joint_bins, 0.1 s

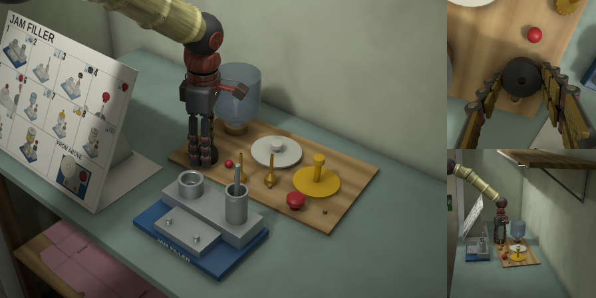R joints -12 66 25 38 0 51 -120, 795 162 34, 0 0 -100, -75 -67 0, 54. Torso joints 408. Camera 282 -686 810, 44 66 -62, 83 -55 0

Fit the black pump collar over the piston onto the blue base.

128 125 128 130 128 129 128 95 128
